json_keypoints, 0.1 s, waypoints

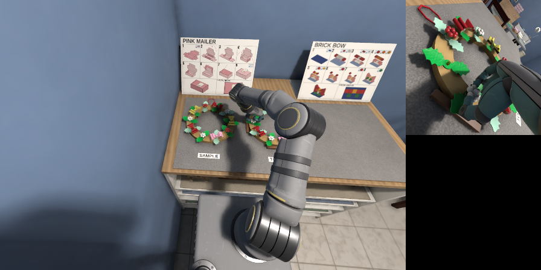R 550 -61 886, 0 0 -100, -3 -100 0, 11, tips 15 23 90, 15 55 91, 5 37 54. Base. Camera 12 163 1504, 58 3 -81, 6 -100 0
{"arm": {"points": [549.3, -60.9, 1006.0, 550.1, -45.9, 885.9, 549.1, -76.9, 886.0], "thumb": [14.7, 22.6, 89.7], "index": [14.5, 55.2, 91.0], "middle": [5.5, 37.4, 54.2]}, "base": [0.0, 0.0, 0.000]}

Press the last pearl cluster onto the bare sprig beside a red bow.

{"arm": {"points": [549.5, -61.2, 1001.0, 549.8, -51.5, 881.0, 549.3, -71.5, 881.0], "thumb": [16.2, 33.1, 86.2], "index": [16.6, 43.7, 86.4], "middle": [5.5, 37.9, 53.7]}, "base": [0.0, 0.7, 0.000]}
